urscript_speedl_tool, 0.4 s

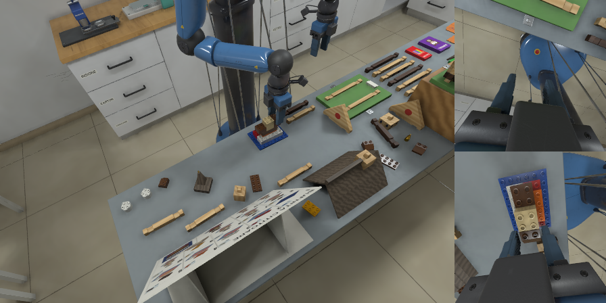R 108 661 635, -1 100 0, -46 0 89, 39. L 316 599 936, 0 100 0, -79 0 -61, 50. Base. Camera 750, -9 80 59, 99 11 0

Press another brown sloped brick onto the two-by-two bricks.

speedl(in_tool([0.048, -0.020, -0.080, 0.00, 0.00, 0.04]), a=5) # right
rq_move(148) # right
speedl(in_tool([0.000, 0.000, 0.000, 0.00, 0.00, 0.00]), a=5) # left
rq_move(120) # left
set_base([0.000, 0.000, 0.000])
